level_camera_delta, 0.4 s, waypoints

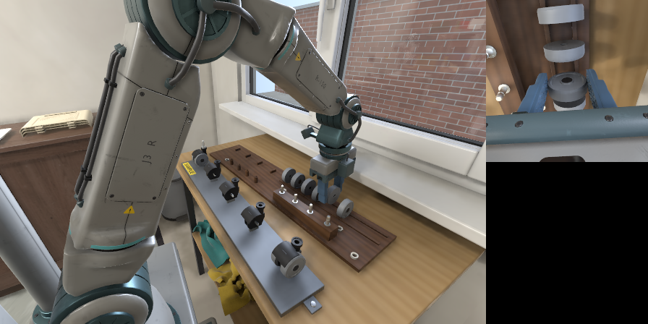R 219 349 474, 12 99 8, 82 -14 55, 49. Camera 407, -1 47 88, 100 3 0

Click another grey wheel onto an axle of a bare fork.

R367440476500505500487
